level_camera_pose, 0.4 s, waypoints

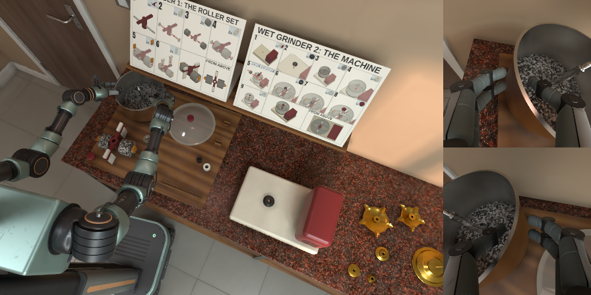R -283 1168 748, -18 61 78, 97 23 5, 32, tips 0 -25 145, 12 23 147, -12 24 147. L -507 1168 798, 49 60 63, 86 -22 -46, 31, tips 0 25 145, 12 -23 147, -12 -23 147. Base. Camera 1300, 0 92 38, 100 0 0
R429792437482561578597523505032t500500500i500500500m500500500 L373792450549560563586478454031t500500500i500500500m500500500 B500500500

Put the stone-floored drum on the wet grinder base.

R429792437482561578597523505016t500508500i500492500m500492500 L373792450549560563586478454017t500493500i500508500m500510500
